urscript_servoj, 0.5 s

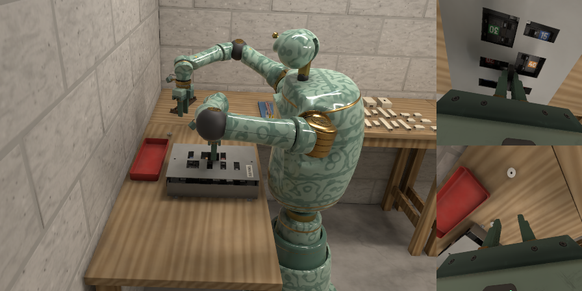R joints 123 51 -118 96 -104 96 -143, 513 -304 1014, 0 0 -100, -43 -90 -1, 36. L joints 108 12 -101 111 123 -94 126, 371 -8 966, 1 0 -100, 0 -100 0, 10. Torso joints 306. Base. Camera 380 1212 1661, -2 -88 -47, -100 0 4
servoj([2.1519, 0.8877, -2.0607, 1.6774, -1.8216, 1.6742, -2.5003]) # right
rq_move(171) # right
servoj([1.8812, 0.2029, -1.7608, 1.9415, 2.1498, -1.6371, 2.2039]) # left
rq_move(233) # left
set_torso([0.306])
set_base([0.000, 0.000, 0.0000])

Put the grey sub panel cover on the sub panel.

servoj([2.1492, 0.8883, -2.0609, 1.6789, -1.8225, 1.6715, -2.4979]) # right
servoj([1.8414, 0.1978, -1.7479, 1.9397, 2.1244, -1.6594, 2.2251]) # left
rq_move(255) # left
set_torso([0.307])
set_base([0.000, 0.000, 0.0004])
